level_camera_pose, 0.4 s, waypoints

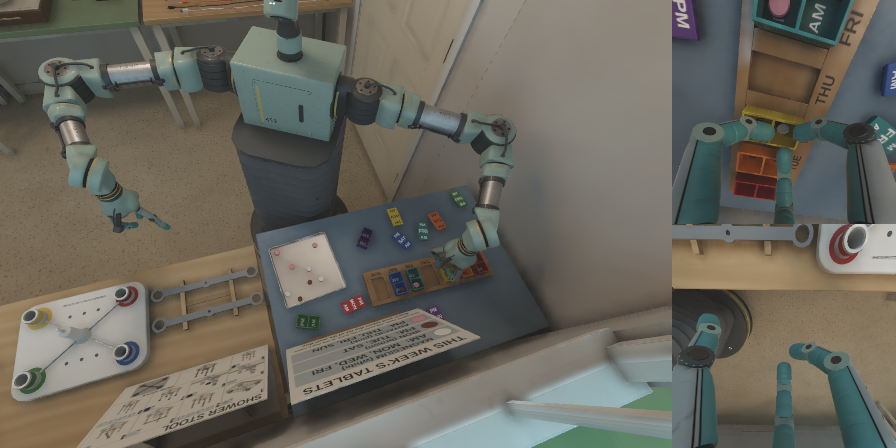R -532 860 444, 0 100 0, -98 0 21, 62, tips 0 -85 146, 13 8 147, -14 8 147. L 431 919 349, 0 100 0, -86 0 51, 24, tips 0 20 132, 18 -10 133, -18 -10 133. Base. Camera 959, 7 88 47, 100 -7 0
R367715361500600500402500521062t500500500i500500500m500500500 L608730337500600500414500551024t500500500i500500500m500500500 B500500500

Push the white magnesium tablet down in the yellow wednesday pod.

Rt500501500 L608724337500600500414500551025i499500500 B500500499
